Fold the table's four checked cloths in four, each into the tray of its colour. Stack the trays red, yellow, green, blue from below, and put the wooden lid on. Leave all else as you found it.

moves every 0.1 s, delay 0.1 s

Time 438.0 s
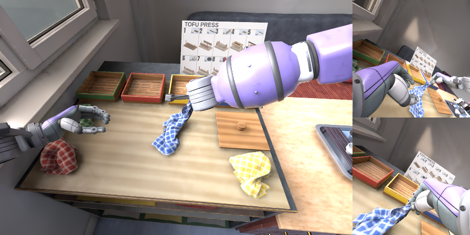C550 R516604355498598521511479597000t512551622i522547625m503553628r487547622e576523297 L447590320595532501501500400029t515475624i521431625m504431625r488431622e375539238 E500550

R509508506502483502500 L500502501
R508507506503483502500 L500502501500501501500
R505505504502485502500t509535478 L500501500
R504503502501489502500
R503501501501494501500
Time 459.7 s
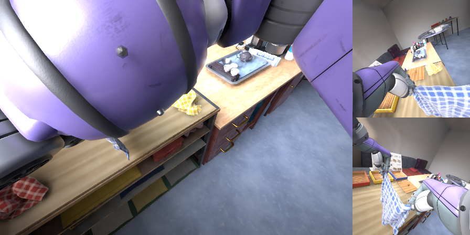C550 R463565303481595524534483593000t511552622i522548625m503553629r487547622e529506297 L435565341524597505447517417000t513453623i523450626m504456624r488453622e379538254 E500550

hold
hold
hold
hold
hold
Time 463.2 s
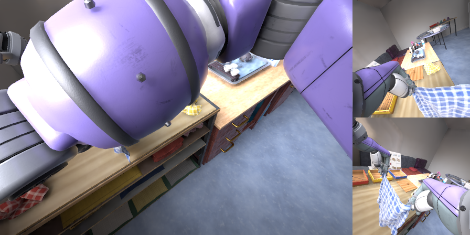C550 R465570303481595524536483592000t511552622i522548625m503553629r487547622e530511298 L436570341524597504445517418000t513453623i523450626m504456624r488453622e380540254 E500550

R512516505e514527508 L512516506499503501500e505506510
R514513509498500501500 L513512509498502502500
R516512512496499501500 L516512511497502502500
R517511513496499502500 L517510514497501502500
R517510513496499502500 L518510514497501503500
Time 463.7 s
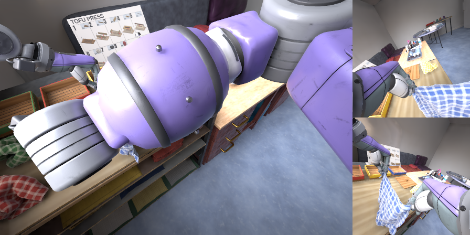C550 R472578307480596520536488593000t511552622i522548625m503553629r487547622e538521302 L444578345522598500441513420000t513453623i523450626m504456624r488453622e383543261 E500550

R517510513496499501500 L517510513497501503500
R517511513496500501500 L516511513497501502500
R516512512497500501500 L515512512498500502500
R515512512497499501500 L515512512498500502500
R515513511497499501500 L516512512498500502500
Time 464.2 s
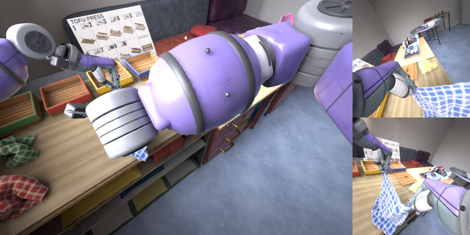C550 R480584313477596514535494594000t511552622i522548625m503553629r487547622e552525302 L452584351518598494440506420000t514453623i523450626m504456624r488453622e391547271 E500550

R516513512e519503498 L516513512498501502500
R516512512498500501500e519504497 L515513512498501502500
R515512512497499501500e523509497 L515512511
R515513511e520514496 L515512511499500501500
R515513511498500500500e518511496 L515513511499500501500
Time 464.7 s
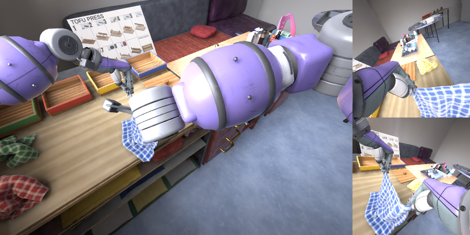C550 R488590319476597509533499594000t511552622i522548625m503553629r487547622e563528301 L460590357515598490439502421000t514453623i523450626m504456624r488453622e399549279 E500550

R515511512e516505496 L515511512500500501500
R516514511e516505496 L515514511
R515513511e515505496 L515513511
R515512511e513504496 L515512512
R515513511 L515513512
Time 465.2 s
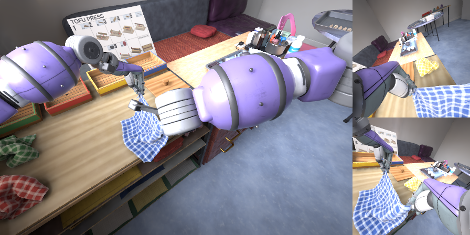C550 R496597325476597508533500594000t511552622i522548625m503553629r487547622e571532299 L468597363514598490439500421000t514453623i523450626m504456624r488453622e407552285 E500550

R515512511 L515512511
R515512511 L515512511
R516513511 L515513511
R516514511 L515514512
R514513511 L514513511
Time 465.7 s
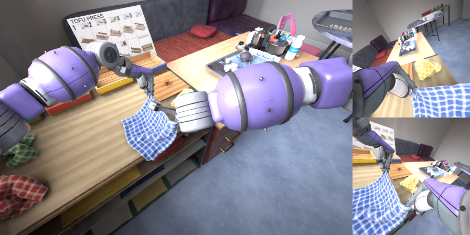C550 R503603330476597508533500594000t511552622i522548625m503553629r487547622e578535297 L475602368514598490439500421000t514453623i523450626m504456624r488453622e416555290 E500550

R512510509 L512510509
R508507506 L508507506
R505504503 L504504503
hold
hold
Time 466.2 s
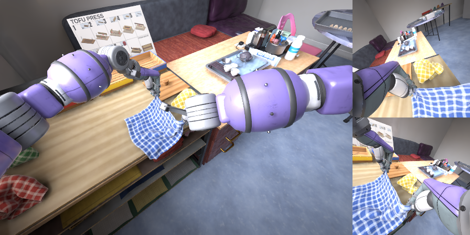C550 R508607334476597508533500594000t511552622i522548625m503553629r487547622e582537295 L480607372514599490439500421000t514453623i523450626m504456624r488453622e424557293 E500550

L500500500
hold
R496499498501501500500e496499502 L497500499500501500500
R493499496502502500500e491499504 L493499497501501499500
R488499494503503499500 L488499494502502498500
R485500492503504499500 L486500493503502497500
R483500490504505499500 L484500493503503497500
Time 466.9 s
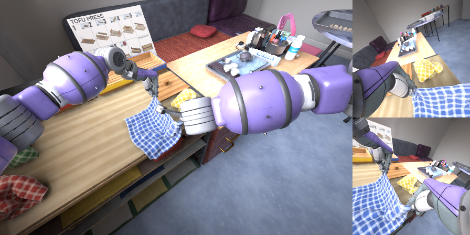C550 R506607333476596512535497594000t511552622i522548625m503553629r487547622e579537296 L478607371515598491438502422000t514453623i523450626m504456624r488453622e420557292 E500550

R484500490504505498500 L484501492503503497500
R484501491504504498500 L485500492503502497500e482501488
R484502491504503498500 L485501492504501497500
R484503491504502498500 L485503492504500497500
R484505491504502498500e476506504 L485505492503499497500
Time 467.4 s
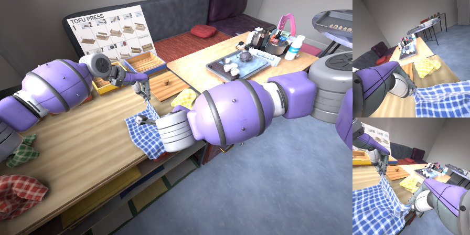C550 R497608329480596520542490590000t512552622i522548625m503553629r487547622e568541299 L470608367520598497435511424000t513453623i523450626m504456624r488453622e411559286 E500550

R484506491505502498500 L485506492503499497500
R484507491505502498500 L485508492504499497500
R486509492505502498500 L486509493504499496500
R486509492505501498500 L486509493504499496500
R487510492505501498500 L487509493504499496500
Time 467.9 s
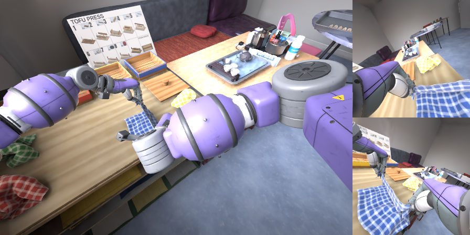C550 R489611325485595529544481588000t512552622i522548625m503553629r487547622e555546301 L463611363526597504438519424000t513453623i523450626m504456624r488453622e404563278 E500550

R487510492506502498500 L487511493505499496500
R487512492506502498500e475512497 L487513494505499496500
R487513493506502498500 L488514494505499496500
R489515494506502497500e480519493 L490514494505499495500
R491514495505502497500e486524490 L492514495505499495500
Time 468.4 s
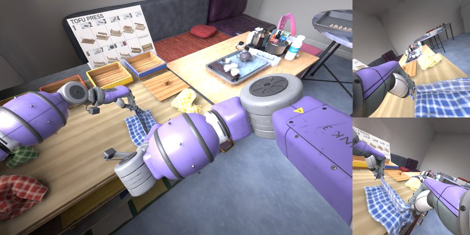C550 R483616321489592538545470584000t511552622i522548625m503553629r487547622e543553299 L456617360532594512441530425000t513453623i523450626m504456624r488453622e399567270 E500550

R493516495505502498500e490528487 L493517495504499496500
R493516496506502498500e491527486 L494517496504499496500
R495514497505501498500e493522488 L495514498504500497500
R497511497503501498500e495516491 L497511498503500497500
R499506499 L499505499
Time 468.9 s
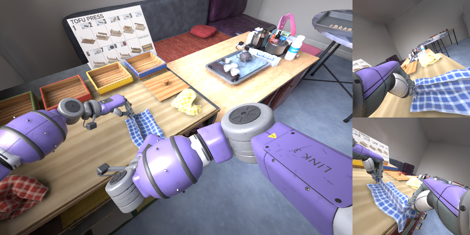C550 R479624319495588547546461580000t511552622i522548625m503553629r487547622e537565293 L453624359539590520445540427000t513453623i523450626m504456624r488453622e400574264 E500550

R500502500501500500500 L500502500
R500500500
hold
hold
hold
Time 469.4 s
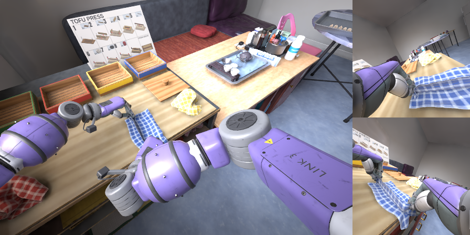C550 R479626319495587548546459579000t511552622i522548625m503553629r487547622e537567292 L452626358540589521445542427000t513453623i523450626m504456624r488453622e401576263 E500550

hold
Rt509532480i496478488m502482489r500501500 Lt507467480i495525487m502508495r500499500
Rt506513492i498493496m501493494r500507500 Lt504484491i497511494m500498498r499493500
Rt504489501i500508500m500505497r499517502 Lt502508500i499493500m500486501r500487500
Rt504481502i499516501m500510498r500513500 Lt502518502i500486501m500483502r500485500
Rt505474503i499519501m501511499 Lt503521503i500486500m500487502r500489500
Rt507473504i499517501m502508498r501505499 Lt502519503i499489499m501489502r500494500
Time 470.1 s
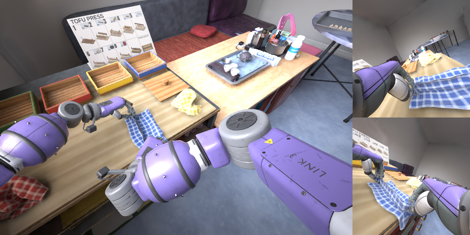C550 R479626319495587548546459579000t510549621i522552624m503559627r487560623e537567292 L452626358540589521445542427000t514457622i522443626m503446624r487442622e401576263 E500550

Rt502488501i500506500m501503499 Lt500506500i499496499
Rt499499500i500499500m500499499 Lt499500500i499500500
Rt499504500m500498500 Lt499497500i500502500m500499500
Rt499504500
hold
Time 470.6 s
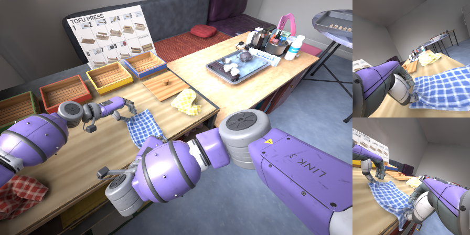C550 R479626319495587548546459579023t515527624i521565625m504565625r488565622e537567292 L452626358540589521445542427021t515472625i521435625m504436626r487436622e401576263 E500550

hold
hold
hold
R498500499 L498500498
R496500497e499506496 L496500497
R493500494e497510494 L493500495
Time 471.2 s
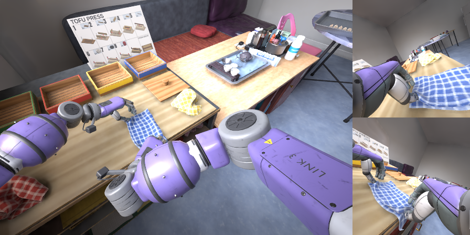C550 R478626319495587548546459579021t515529624i521565625m504564625r488565622e537568292 L452626358540589521445542427020t515471625i521436625m504436626r487436622e401576263 E500550

R491500493e496510493 L491500493
R491500494e494509494 L491500493
R491499495e496507494 L491498494
R492496494498497501500e501504497 L492496494
R493490495497494501500t500497500i500503500m500503500r500503500e507500501 L492491494t500502500i500498500m500498500r500497500
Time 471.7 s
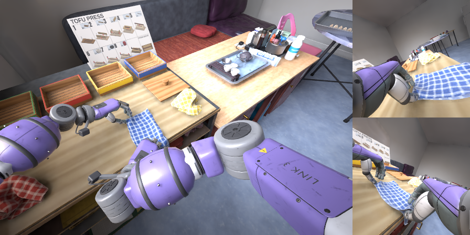C550 R474625316495588548546459579021t515529624i521565625m504564625r488565622e534572289 L448625355540589521445542427020t515471625i521436625m504436626r487436622e398575260 E500550

R496486496496492501500t500495500i500505500m500505500r500505500e514499504 L493486494499498501500t500505500i500495500m500495500r500495500
R499482498497490501500e519497505 L495482495499497501500r500495500
R504479500497486501500 L494478497498494502500
R508478500498484501500 L495478497497492502500
R513475500498483501500 L496475496496491502500
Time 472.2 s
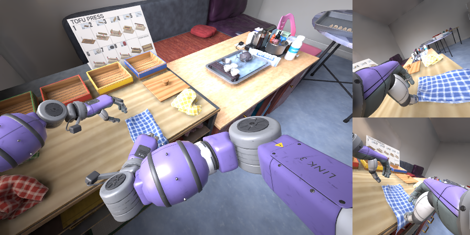C550 R473617314485590541531465589030t515525624i521569625m504569625r488570622e542571291 L444617353537591521449539423029t515475625i521431625m504431626r487430622e392569257 E500550

R516474499499483500500 L497474496497491502500e484471498
R516478500499486500500 L497477497498492502500e488476499
R513484501499490500500 L498483498498494501500e493485499
R508491501 L499490500
R503496500500498500500 L500496500
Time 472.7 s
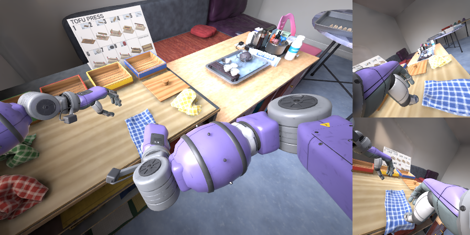C550 R480606314476591534509467594030t515524624i521570625m504569625r488570622e559560296 L442606351531593522459534415030t515476625i521431625m504431626r487430622e385557255 E500550

R500500500
hold
hold
B500497504
B499493511
B499488519
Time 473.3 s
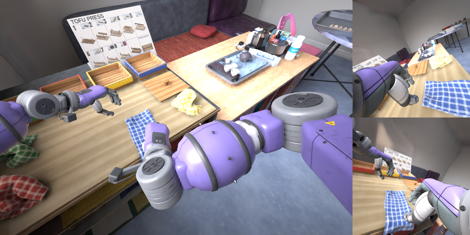C550 R480606314475591534508467594030t515524624i521570625m504569625r488570622e561559296 L443606351531593522459534415030t515476625i521431625m504431626r487430622e385556255 E500550

B498483526
B498479533
B498474540
B498471546
B498468550
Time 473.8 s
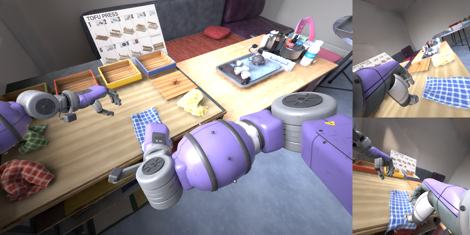C550 R480606314475591534508467594030t515524624i521570625m504569625r488570622e561559296 L443606351531593522459534415030t515476625i521431625m504431626r487430622e385556255 E500550

B497465555
B497462559
B497461561
B498461561
B498461561
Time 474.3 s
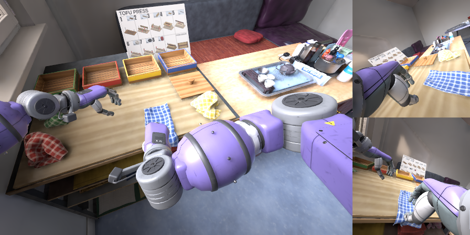C550 R480606314475591534508467594030t515524624i521570625m504569625r488570622e561559296 L442606351531593522459534415030t515476625i521431625m504431626r487430622e384556256 E500550

B498462560
B497462559
B497464555
B497468550
B498471546
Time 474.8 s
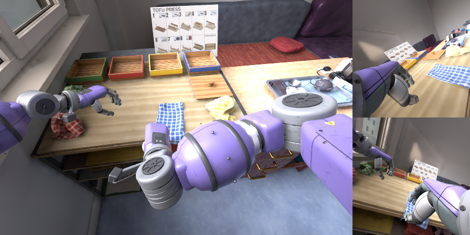C550 R480606314475591534508467594030t515524624i521570625m504569625r488570622e561559297 L442606351531593522459534415030t515476625i521431625m504431626r487430622e385556253 E500550

B498474541
B498478534
B498483527
B499488520
B500493511
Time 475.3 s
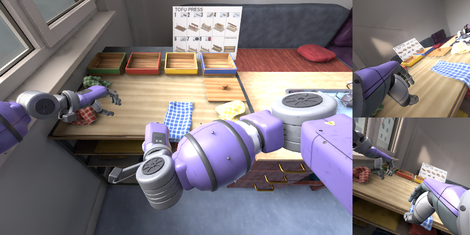C550 R480606314475591534508467594030t515524624i521570625m504569625r488570622e560559296 L442606351531593522459534415030t515476625i521431625m504431626r487430622e384556255 E500550

hold
hold
hold
hold
hold
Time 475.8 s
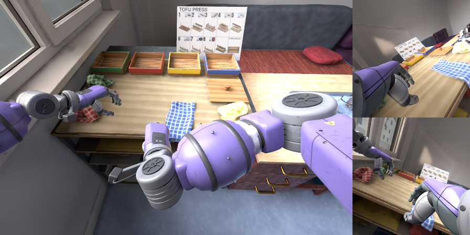C550 R480606314475591534508467594030t515524624i521570625m504569625r488570622e561559296 L443606351531593522459534415030t515476625i521431625m504431626r487430622e385556255 E500550

Re502505498
Re506519490
Re509532482
R500500500e509538477
Re507539474
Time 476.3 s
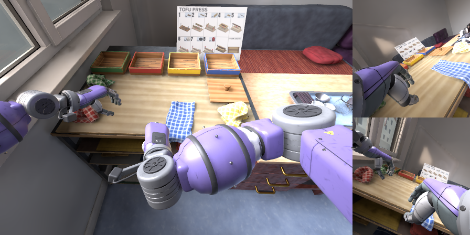C550 R480606314475591534508467594030t515524624i521570625m504569625r488570622e563566292 L442606351531593522459534415030t515476625i521431625m504431626r487430622e385556255 E500550

Re504537473
Re502536471
Re499535468
Re496532466
Re494530465
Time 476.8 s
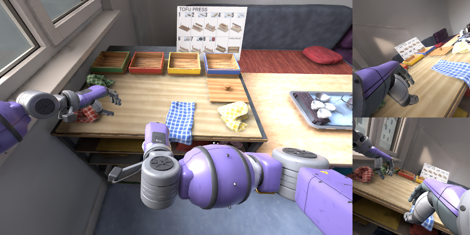C550 R480605314475591534508467594030t515524624i521570625m504569625r488570622e564584278 L442606351531593522459534415030t515476625i521431625m504431626r487430622e384556255 E500550

Re491529464
Re489526465
hold
hold
hold
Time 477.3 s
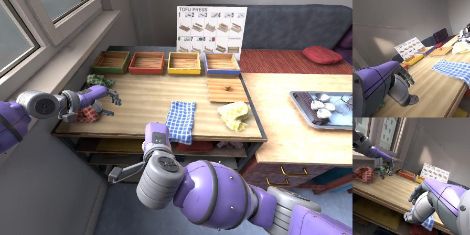C550 R480606314475591534508467594030t515524624i521570625m504569625r488570622e560597262 L443606351531593522459534415030t515476625i521431625m504431626r487430622e385556255 E500550

hold
hold
R509502500503499500500t500496500i500504500m500504500r500504500 L505501495503499499500t500503500i500497500m500497500r500497500
R519506500506499500500t500490500i500510500m500510500r500510500 L511502489506499498500t500509500i500491500m500491500r500491500
R530510500510499501500t500485500i500514500m500514500r500513500 L519504481509498496500t500514500i500486500m500486500r500487500
R536512500514498502500t500488500r500511499 L525505477512498494500t500512500i500488500m500488500r500488500
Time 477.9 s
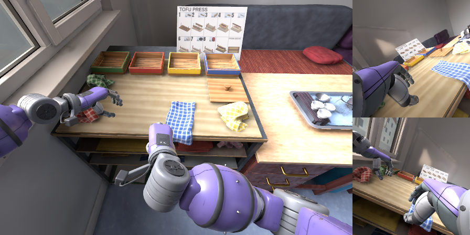C550 R484607314475589538507463593038t515521624i521573625m504573625r488574622e565597260 L445606349532591526460538416035t515478625i521427625m504428626r487427622e384556253 E500550

R539514499516497501500 L529507474514498493500
R537514499515497501500 L527508476514497493500
R533515500515498501500r500501500e537487479 L524511477514497494500
R529516500515498501500 L523512479514497494500
R525517500515498501500 L524514479514497494500
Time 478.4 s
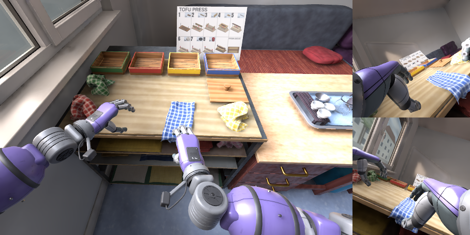C550 R502613315472576558504440580060t515509624i521584625m504584625r488585621e588593248 L458609338540579547469560426059t515490625i521416625m504416626r487415622e390576236 E500550

R521517499515498501500 L524514480514496494500
R518517500515498501500 L524516481514496494500
R516517500515497501500 L524517482514497494500
R513518501515497501500 L524520484514497494500
R512518501515498501500 L524522485513497494500
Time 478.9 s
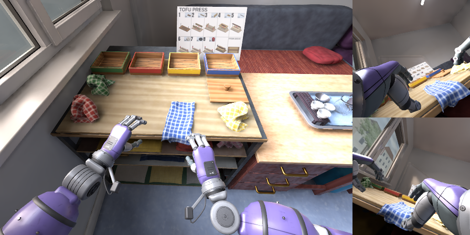C550 R513621315468558575502421561060t515509624i521584625m504584625r488585621e595590240 L470616328545559567481579442059t515490625i521416625m504416626r487415622e411596217 E500550

R511519501515498501500 L523524485513498494500
R510519501515498501500 L523526485513498494500
R508519501515498501500 L523528486514497494500
R505519501514498501500 L523528488513497494500
R503517501511498501500 L519524490511498495500
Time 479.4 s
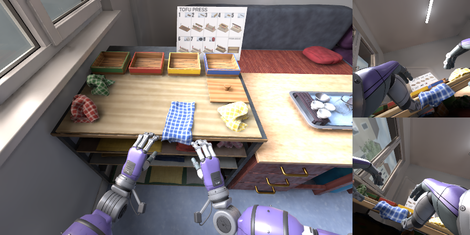C550 R518630316464535586501408538060t515509624i521584625m504584625r488585621e591593241 L482628321546536581493592463059t515490625i521416625m504416626r487415622e431604212 E500550

R501512502508498500500 L512517494508499496500
R500506501505499500500 L506509497
L502503499
L500500499500500500500
L500500500
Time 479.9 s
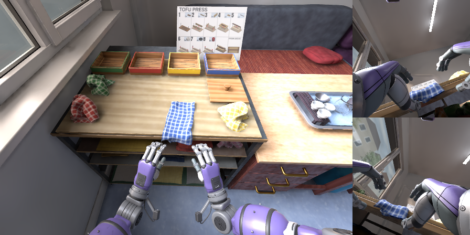C550 R519635316461523589501403525060t515509624i521584625m504584625r488585621e584597243 L488635318546523586499597474059t515490625i521416625m504416626r487415622e440606217 E500550

hold
Rt500498500i500503500m500503500r500502500 Lt500503500i500497500m500497500r500497500
R499501504501500500500t500495500i500505500m500505500r500505500 L503501504501500500500t500505500i500495500m500495500r500495500
R497501509502500500500m500505500 L507501509503500500500
R495502515504500500500t500497500 L513502514504500500500
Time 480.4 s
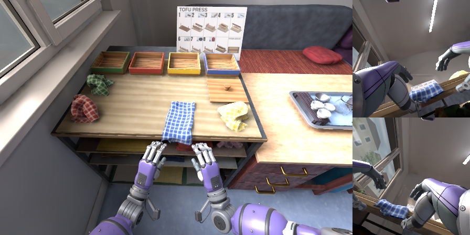C550 R518635317461522590501403525066t515506624i521588625m504587625r488588621e584597244 L489635319546522586499597475066t515494625i521412625m504412626r487412622e441607218 E500550

R494502518506500499500 L515502518505500500500
R494502520506500499500 L514502519506500500500
R495502520506500500500 L511502519506500500500
R497502520505500500500 L507502519505500500500
R498501519503501500500 L503501520504500500500
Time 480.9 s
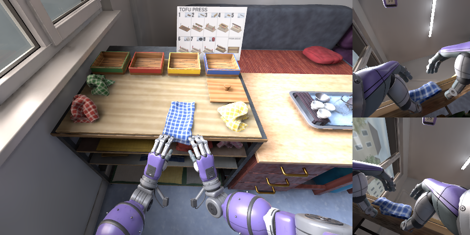C550 R516636327461513591501401515070t515504624i521589625m504589625r488590621e574599250 L496636328546513588499599485069t515495625i521411625m504411626r487410622e449608231 E500550

R499500520 L500500521
R499500521 L499500522
R500500521500500500500 L499500521
R499501518 L499500518
R499500513 L499500513
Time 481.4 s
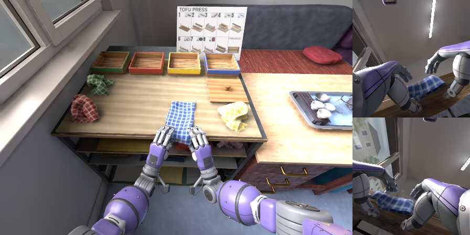C550 R516636337462511592501401512070t515504624i521589625m504589625r488590621e566599256 L496636338546511588499599488069t515495625i521411625m504411626r487410622e453605245 E500550

R500500507 L499500507
R500497502 L500498502
R500494500 L500494500
R500494498 L500494498
R500496498 L500495497
